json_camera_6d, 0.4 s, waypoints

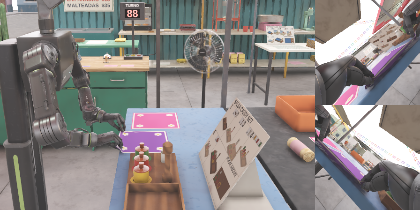R -171 186 1532, 63 65 42, 71 -70 1, 0, tips 12 32 106, 21 41 105, 6 43 106, -8 33 56, -18 33 50. L -176 123 1728, 64 77 4, -71 57 40, 0, tips 12 -32 106, 21 -40 105, 6 -42 107, -9 -34 56, -18 -33 50. Base. Camera 670, 0 -95 -31
{"right": {"position": [-0.171, 0.186, 1.532], "rotation": [-0.306, -0.292, 0.906, 0.712, -0.702, 0.014], "gripper": 0.000, "thumb": [0.012, 0.032, 0.106], "index": [0.021, 0.041, 0.105], "middle": [0.006, 0.043, 0.106], "ring": [-0.008, 0.033, 0.056], "little": [-0.018, 0.033, 0.050]}, "left": {"position": [-0.176, 0.123, 1.728], "rotation": [-0.284, 0.288, -0.914, -0.715, 0.572, 0.403], "gripper": 0.000, "thumb": [0.012, -0.032, 0.106], "index": [0.021, -0.040, 0.105], "middle": [0.006, -0.042, 0.107], "ring": [-0.009, -0.034, 0.056], "little": [-0.018, -0.033, 0.050]}, "base": [0.000, 0.000, 0.000]}

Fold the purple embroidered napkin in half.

{"right": {"position": [-0.142, 0.145, 1.520], "rotation": [-0.307, -0.343, 0.888, 0.829, -0.555, 0.072], "gripper": 0.000, "thumb": [0.014, 0.049, 0.100], "index": [0.017, 0.033, 0.102], "middle": [0.005, 0.036, 0.103], "ring": [-0.008, 0.033, 0.053], "little": [-0.017, 0.033, 0.048]}, "left": {"position": [-0.148, 0.082, 1.716], "rotation": [-0.276, 0.235, -0.932, -0.837, 0.418, 0.353], "gripper": 0.000, "thumb": [0.013, -0.049, 0.100], "index": [0.018, -0.033, 0.102], "middle": [0.004, -0.033, 0.102], "ring": [-0.009, -0.034, 0.053], "little": [-0.017, -0.033, 0.048]}, "base": [0.000, 0.000, 0.000]}
